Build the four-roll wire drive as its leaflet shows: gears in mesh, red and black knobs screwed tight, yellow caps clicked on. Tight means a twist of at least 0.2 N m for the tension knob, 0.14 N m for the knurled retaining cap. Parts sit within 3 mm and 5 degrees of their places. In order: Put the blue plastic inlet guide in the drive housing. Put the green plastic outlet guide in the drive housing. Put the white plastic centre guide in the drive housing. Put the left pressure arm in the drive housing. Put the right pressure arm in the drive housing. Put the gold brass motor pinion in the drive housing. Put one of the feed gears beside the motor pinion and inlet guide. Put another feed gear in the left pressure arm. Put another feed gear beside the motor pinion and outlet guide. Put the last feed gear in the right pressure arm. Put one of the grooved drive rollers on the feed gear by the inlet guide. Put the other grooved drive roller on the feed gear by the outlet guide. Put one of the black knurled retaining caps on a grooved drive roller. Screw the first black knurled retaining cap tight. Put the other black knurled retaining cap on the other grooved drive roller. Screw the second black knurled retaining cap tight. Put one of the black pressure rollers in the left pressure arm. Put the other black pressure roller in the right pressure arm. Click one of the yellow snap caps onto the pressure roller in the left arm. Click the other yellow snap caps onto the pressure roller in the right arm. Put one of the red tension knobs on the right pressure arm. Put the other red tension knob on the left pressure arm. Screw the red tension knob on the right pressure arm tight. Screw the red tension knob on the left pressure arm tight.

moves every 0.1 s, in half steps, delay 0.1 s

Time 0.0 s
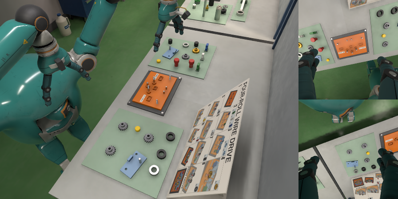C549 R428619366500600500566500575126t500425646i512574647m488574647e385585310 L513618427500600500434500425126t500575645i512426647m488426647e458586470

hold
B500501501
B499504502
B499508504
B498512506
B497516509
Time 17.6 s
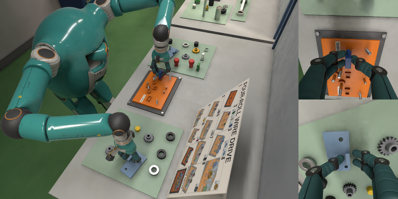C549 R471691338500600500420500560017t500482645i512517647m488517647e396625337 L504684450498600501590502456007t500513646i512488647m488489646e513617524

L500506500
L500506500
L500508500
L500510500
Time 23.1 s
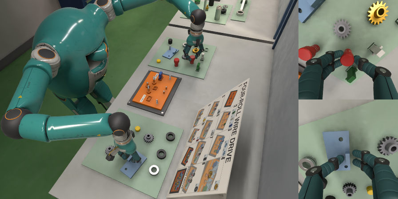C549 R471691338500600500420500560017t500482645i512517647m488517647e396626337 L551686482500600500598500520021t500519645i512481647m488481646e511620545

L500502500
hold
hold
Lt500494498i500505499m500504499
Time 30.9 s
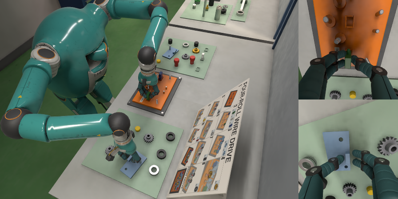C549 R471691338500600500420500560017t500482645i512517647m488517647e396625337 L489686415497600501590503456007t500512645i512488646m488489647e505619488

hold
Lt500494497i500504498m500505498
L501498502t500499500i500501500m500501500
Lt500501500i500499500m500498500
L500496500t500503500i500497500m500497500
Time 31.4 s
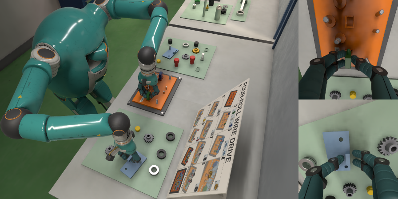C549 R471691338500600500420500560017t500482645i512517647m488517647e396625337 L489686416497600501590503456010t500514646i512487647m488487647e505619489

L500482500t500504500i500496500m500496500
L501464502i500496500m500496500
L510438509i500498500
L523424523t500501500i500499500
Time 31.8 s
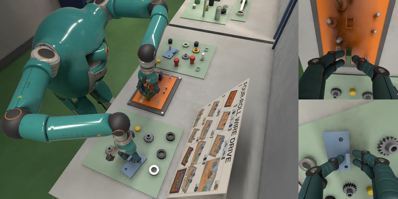C549 R471691338500600500420500560017t500482645i512517647m488517647e396625337 L489680416497600501590503456017t500517646i512483647m488484647e505615490

L549442549500498500500
L574470573
L588488584500498500500
L588498584502498499500
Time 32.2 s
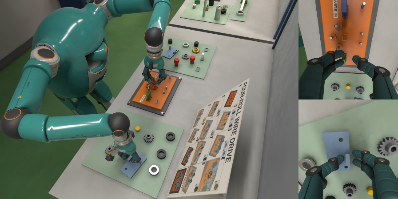C549 R471691338500600500420500560017t500482645i512517647m488517647e396625337 L501669428497600500590503457018t500518646i512483647m488483647e509611505

L585500583501496497500
L585500583
L588500584500496500500
L589502586500496500500
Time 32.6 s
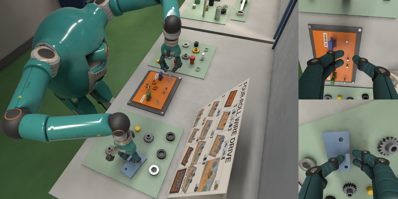C549 R471691338501600500420500560017t500482645i512517647m488517647e396625337 L521669446498600500591502459018t500518646i512483647m488483647e512613522

L588500584501496497500
L585500583501496497500e497498554
L585500583
L586500585499496498500
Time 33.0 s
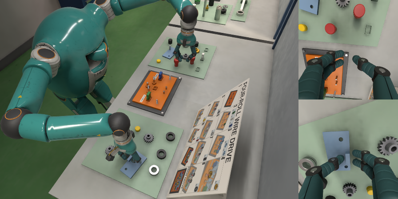C549 R471691338500600500420500560017t500482645i512517647m488517647e396626337 L542669467499600500592501462018t500518646i512483647m488483647e512613535

L585500583
L585502583
L578516578502498499500
L567532567
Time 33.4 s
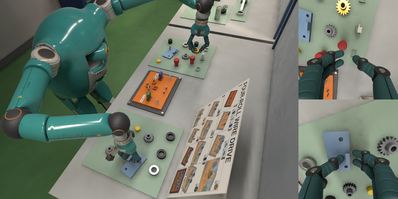C549 R471691338501600500420501560017t500482645i512517647m488517647e396625337 L559670483499600500593500464018t500518646i512483647m488483647e511616541

L542544539
L517546515
L503530501
L500508500499498498500
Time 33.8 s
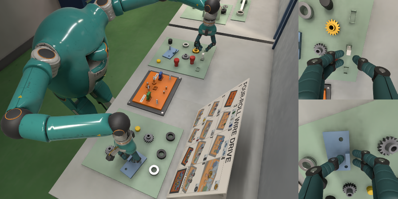C549 R471691338500600500420500560017t500482645i512517647m488517647e396625337 L567679490499600500593501464018t500518646i512483647m488483647e512620541

L500500500
hold
hold
hold
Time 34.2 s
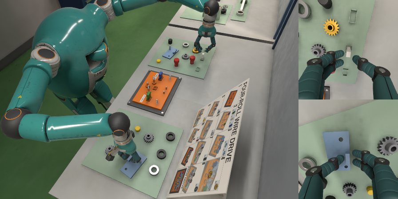C549 R471691338500600500420500560017t500482645i512517647m488517647e396625337 L567679490500600500594500465018t500518646i512483647m488483647e512620541

L500518500500508500500
L500536500500514500500
L500546500
L500540500
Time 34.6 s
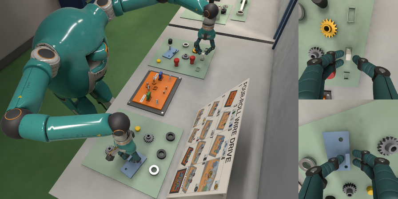C549 R471691338500600500420500560017t500482645i512517647m488517647e396625337 L567687490500600500591500459018t500518646i512483647m488483647e512623541

L500526500
L500508500
hold
hold
L500502500500504500500t500494500i500505500m500506500
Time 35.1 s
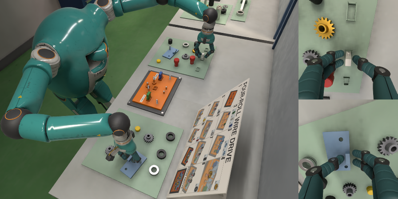C549 R471691338500600500420500560017t500482645i512517647m488517647e396625337 L567689490500600500591500459018t500518646i512483647m488483647e512625541

L500502500500508500500
Lt500494500i500505500m500506500
Lt500494500i500506500m500506500
Lt500499499i500503499m500501499
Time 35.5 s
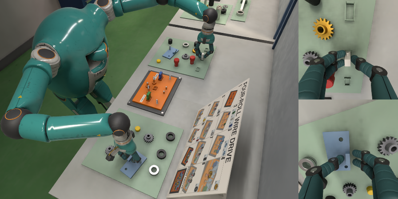C549 R471691338500600500420500560017t500482645i512517647m488517647e396625337 L567689490500600500590500456009t500513646i512487647m488487647e512625541

Lt500494497i500504498m500505498
Lt500490495i500506497m500508496
Lt500488495i500507497m500509497
Lt500491496i500506498m500507497
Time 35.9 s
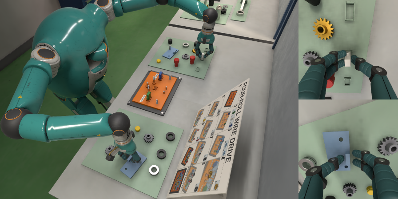C549 R471691338500600500420500560017t500482645i512517647m488517647e396625337 L567689490500600500590500456006t500512646i512488647m488488647e512625541

L500498500
L500480500
L497458497t500491496
L484432487e496460500
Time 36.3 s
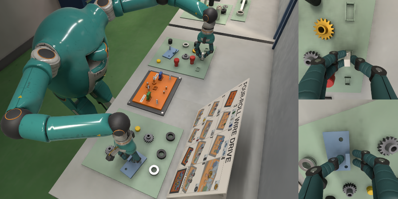C549 R471691338500600500420500560017t500482645i512517647m488517647e396625337 L567686490500600500590500456006t500512645i512488647m488488647e512623542

L466418471i500507497m500508497
L436438447
L411474427t500490496
L403492419m500509497
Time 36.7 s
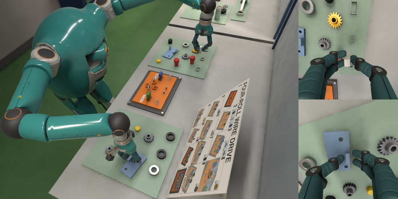C549 R471691338500600500420500560017t500482645i512517647m488517647e396625337 L553673479500600500590500456006t500511645i512488646m488488647e511615541

L401498416500498500500t500489495i500508497m500510496
L399500415t500488495
L398500417501498502500
L398500417501498502500
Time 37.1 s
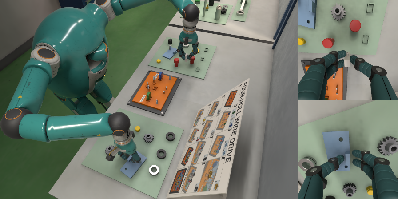C549 R471691338500600500420500560017t500482645i512517647m488517647e396625337 L534672463501600500590499457006t500511645i512488646m488488647e512614534

L400500418500498500500i500509496e501488436
L400500418498498501500e498486429
L400502417
L404514421
